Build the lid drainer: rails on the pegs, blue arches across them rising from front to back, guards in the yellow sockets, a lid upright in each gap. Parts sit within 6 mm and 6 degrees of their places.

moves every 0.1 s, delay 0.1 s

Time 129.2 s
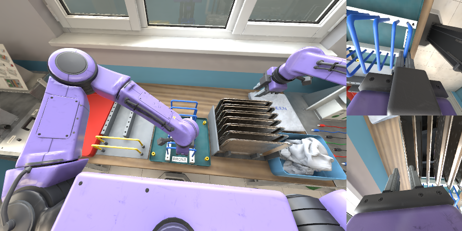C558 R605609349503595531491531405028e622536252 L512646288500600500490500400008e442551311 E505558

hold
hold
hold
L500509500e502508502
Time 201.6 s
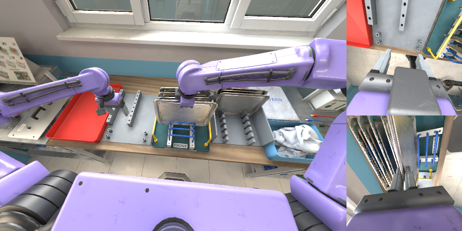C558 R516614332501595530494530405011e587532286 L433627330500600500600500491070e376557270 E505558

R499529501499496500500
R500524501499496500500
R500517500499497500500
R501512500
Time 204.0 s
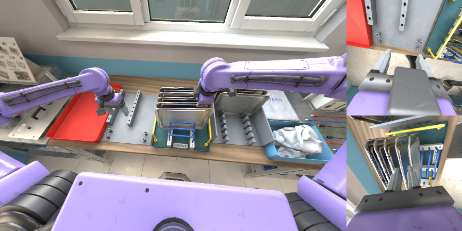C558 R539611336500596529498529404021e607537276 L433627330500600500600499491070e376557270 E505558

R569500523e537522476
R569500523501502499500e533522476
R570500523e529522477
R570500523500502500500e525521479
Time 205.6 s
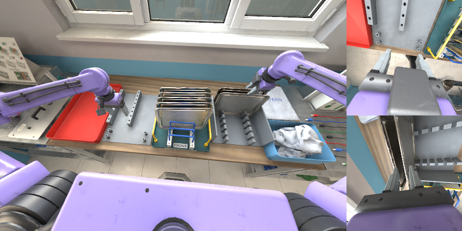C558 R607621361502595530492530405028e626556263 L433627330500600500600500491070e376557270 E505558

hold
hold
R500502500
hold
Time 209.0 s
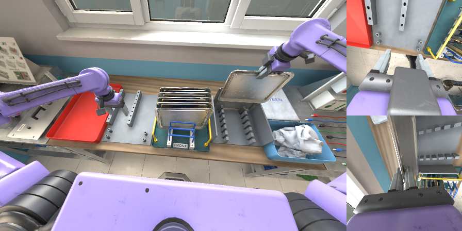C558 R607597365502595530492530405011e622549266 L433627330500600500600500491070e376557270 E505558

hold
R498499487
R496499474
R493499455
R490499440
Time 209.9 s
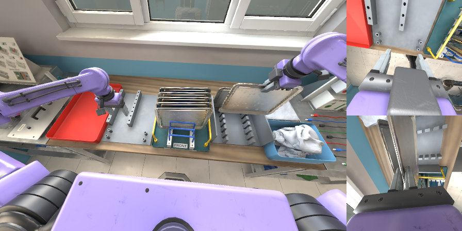C558 R602597336503595531492531405011e633557243 L433627330500600500600500491070e376557270 E505558

R480500435
R472500447
R457500466
R443501483
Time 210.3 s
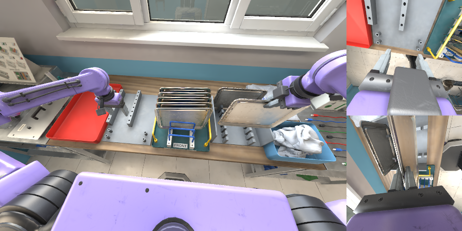C558 R594597319502595531492531405011e636568233 L433627330500600500600500491070e376557270 E505558

R432501496e491458530
R426501503e484447541
R423501505e477445548
R423500506
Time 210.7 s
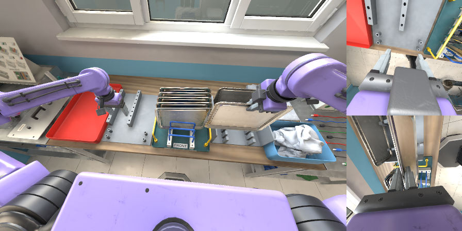C558 R573597318503595531491531405011e632553244 L433627330500600500600500491070e376557270 E505558

R423500505
R422500506
R422501506e448455550
R422501506e443462549
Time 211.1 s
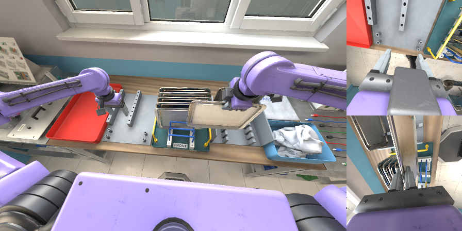C558 R549597320503595531492531405011e619536260 L433627330500600500600500491070e376557270 E505558

R422501506e439469546
R424501506e437474541
R432504505e441482535
R443509504
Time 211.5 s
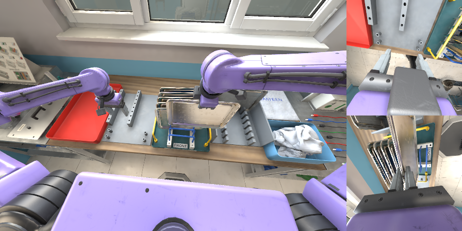C558 R526598322503595531492531405011e600527274 L433627330500600500600500491070e376557270 E505558

R460522503500499501500
R477534502499498501500
R490543502e488515521
R497546502499497501500e493519520
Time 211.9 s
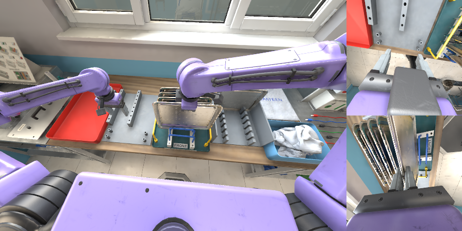C558 R516607323502595530493530405011e590528281 L433627330500600500600500491070e376557270 E505558

R499544502499497500500e496520519
R499539502498496500500
R499532502498495500500
R499527501498495500500
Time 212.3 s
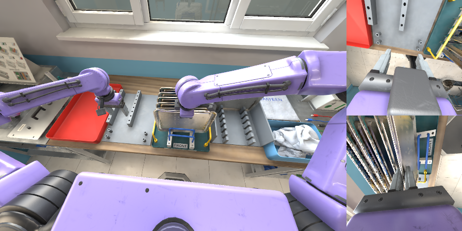C558 R515620324501596529497529404011e589534286 L433628330500600500600500491070e376557270 E505558

R500520501
R500513500
R500507500
hold
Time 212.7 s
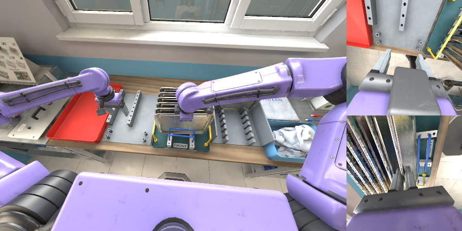C558 R515625325500596528499528404011e588537288 L433628330500600500600500491070e376557270 E505558

hold
hold
R500501499500500500510
hold
hold
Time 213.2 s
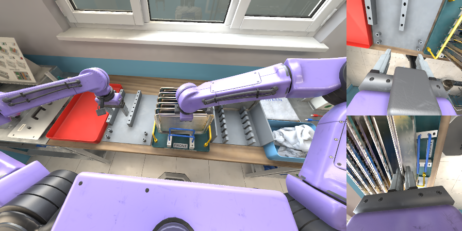C558 R515626324500596528499528404021e588537289 L433628330500600500600500491070e376557270 E505558

hold
R501494498
R501483495
R502471493e508488488
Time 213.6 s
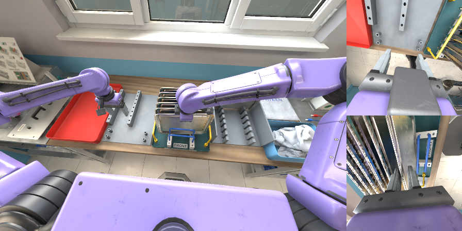C558 R515624324500596528499528404021e588536288 L433628330500600500600500491070e376557270 E505558

R505462492e512485483
R513463496e519489482
R526471505e527496481
R539482516500501500500e534505482
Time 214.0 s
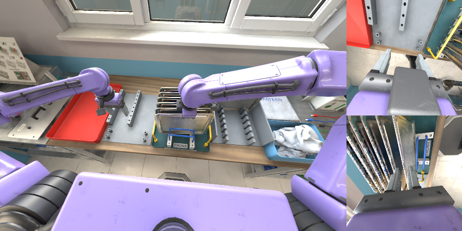C558 R519613323500596528499528404021e594532283 L433627330501600500600499491070e376557270 E505558

R551491525e540513482
R559496531500502500500e542518481
R563499533e541521481
R564500533501502499500e537522481
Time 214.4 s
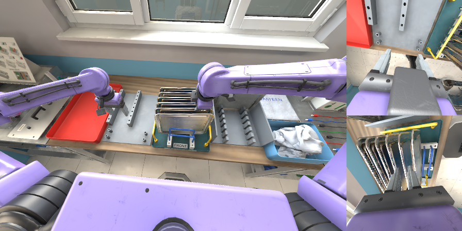C558 R535611331500596528498528404021e607537276 L433627330500600500600499491070e376557270 E505558

R564500533
R564500533501502499500
R564500534
R564500534501502500500
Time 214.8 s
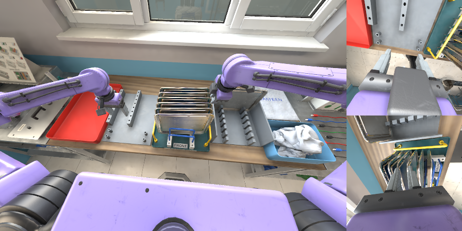C558 R556611342501596529496529404021e617543271 L433627330501600500600499491070e376557270 E505558

R564500534501502500500e518519488
R564501533e515519490
R564500533501502499500e511517494
R564500533501502499500
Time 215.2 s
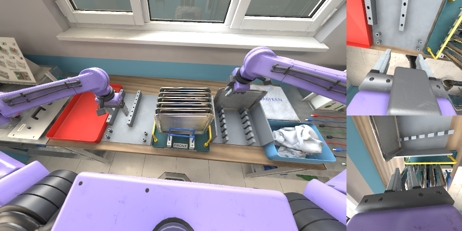C558 R576611353501596529495529405021e622549267 L433627330500600500600500491070e376557270 E505558

R564500534
R562500533501502500500
R558501531501502500500
R550504527501502500507
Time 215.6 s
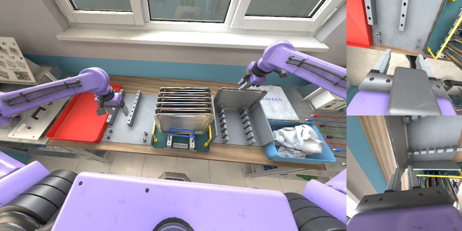C558 R596611363501595530493530405021e623552268 L433627330500600500600500491070e376557270 E505558

R539510522
R527518517
R515525513e498513509
R508529509
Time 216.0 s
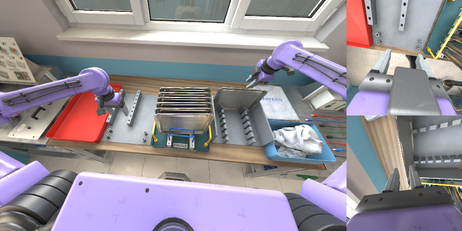C558 R607615369502595530492530405028e622555271 L433627330500600500600500491070e376557270 E505558

R503530506
R501524504
R500515502
hold
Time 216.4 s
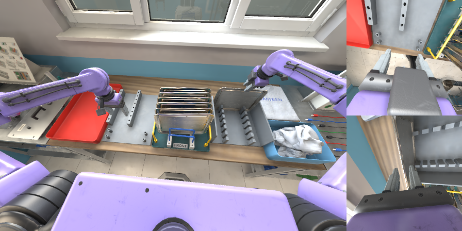C558 R608624371502595530492530405028e621558273 L433627330500600500600500491070e376557270 E505558

hold
hold
R500511504
R500522507
R501531510
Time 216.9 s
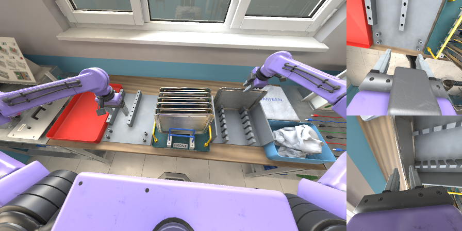C558 R608626372502595531492531405028e621559274 L433627330500600500600500491070e376557270 E505558

R501532510500500500492
R501524508
R500514505
hold
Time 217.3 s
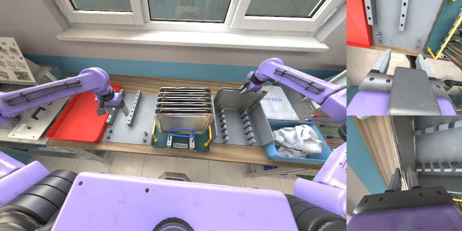C558 R608635374502595530492530405020e618562277 L433627330500600500600500491070e376557270 E505558

hold
hold
R500500500500500500480
hold
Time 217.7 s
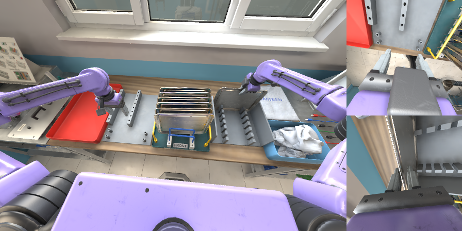C558 R608636375502595530492530405019e618562278 L433627330500600500600500491070e376557270 E505558

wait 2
R500499499
R500490499
R500479500e502495496
R500462500e502490495
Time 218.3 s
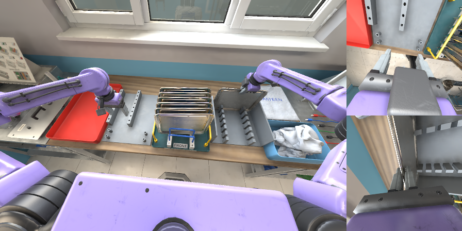C558 R608635375502595530492530405011e618562277 L433627330500600500600500491070e376557270 E505558

R500449500e501485494
R500440499e500481494
R500437499e498480495
R500438500
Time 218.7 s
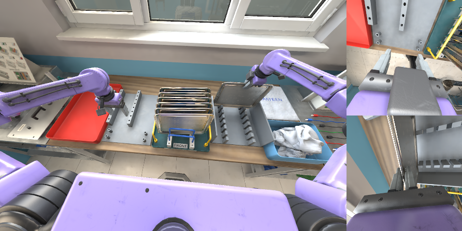C558 R608619375502595530492530405011e619557275 L433628330500600500600500491070e376557270 E505558

R499441500
R499450500
R499461500
R499476500
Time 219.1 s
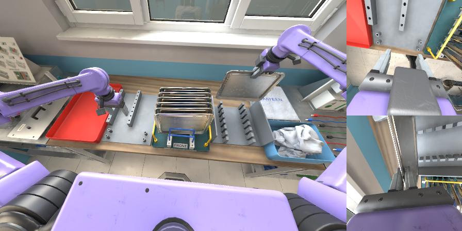C558 R608601375502595530492530405011e617551275 L433627330500600500600500491070e376557270 E505558

hold
hold
hold
R500499499
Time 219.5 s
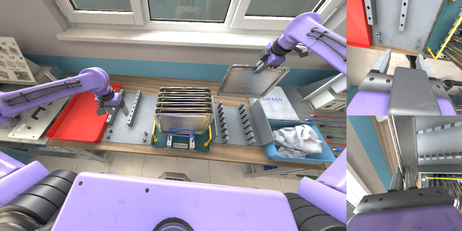C558 R608597375502595530492530405011e616550275 L433627330500600500600500491070e376557270 E505558

hold
R499499493
R498499482
R496499466
R493499449e530506458
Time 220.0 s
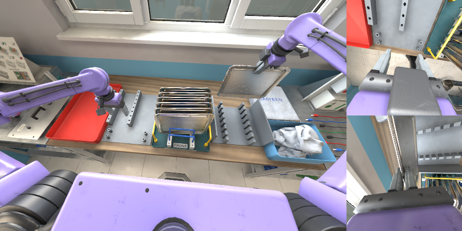C558 R608597372502595530492530405011e619549271 L433627330500600500600500491070e376557270 E505558

R491498437500500500500
R490499429
R489499427
R489500426
